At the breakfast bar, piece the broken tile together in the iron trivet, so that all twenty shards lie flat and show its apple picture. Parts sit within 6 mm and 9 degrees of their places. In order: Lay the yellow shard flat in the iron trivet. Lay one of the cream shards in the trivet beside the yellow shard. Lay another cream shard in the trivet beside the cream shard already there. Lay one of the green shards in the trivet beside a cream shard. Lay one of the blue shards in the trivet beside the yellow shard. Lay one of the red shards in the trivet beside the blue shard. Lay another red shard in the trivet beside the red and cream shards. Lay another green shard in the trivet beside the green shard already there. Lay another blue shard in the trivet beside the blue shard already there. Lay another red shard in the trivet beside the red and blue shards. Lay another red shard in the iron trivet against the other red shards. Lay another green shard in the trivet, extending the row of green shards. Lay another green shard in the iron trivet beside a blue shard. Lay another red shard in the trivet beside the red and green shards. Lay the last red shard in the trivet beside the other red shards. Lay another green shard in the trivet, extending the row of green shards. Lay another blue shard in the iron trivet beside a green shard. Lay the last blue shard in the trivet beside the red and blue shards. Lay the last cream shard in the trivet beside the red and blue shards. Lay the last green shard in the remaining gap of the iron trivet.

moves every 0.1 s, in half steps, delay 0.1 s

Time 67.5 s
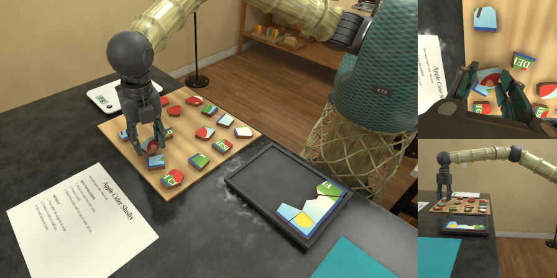C543 R472613370499600500582501558047e518539480

R618490450500436498500
R618492450500434498500e511492475
R620494450500434500500e509498472
R620496450500436500500e512496465
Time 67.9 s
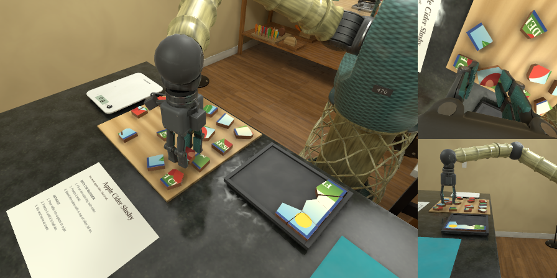C543 R500611358499600500539500592047e521536475

R620496450500436498500e516494459
R620496450500434498500e516496453
R620498448500434500500e518498449
R618500450500436500500e520502447
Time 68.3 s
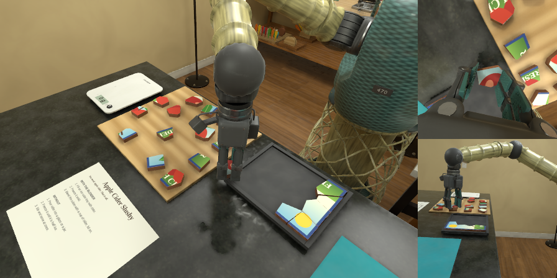C543 R522611348499600500497500600047e524535465

R618504450500436500500e523504443
R612504453500438498500e523506443
R588510464500452498500e520506453
R557514477500468500500e513508469
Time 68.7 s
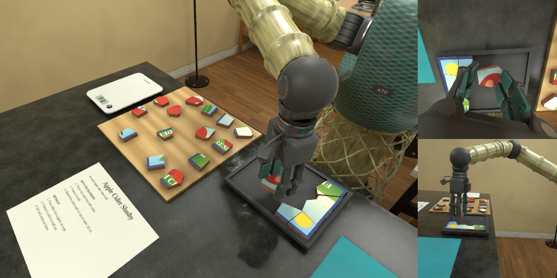C543 R547612337500600500453500588047e529536453

R526512489500484500500
R508508496
hold
hold
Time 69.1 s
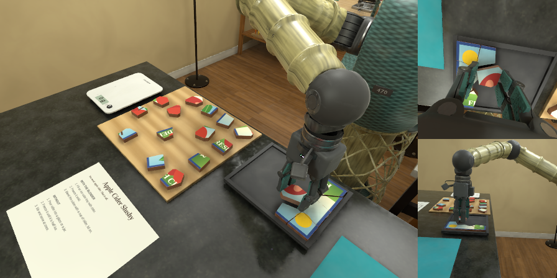C543 R552614334500600500444500583047e530537451

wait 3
R500500502
hold
hold
R500500500
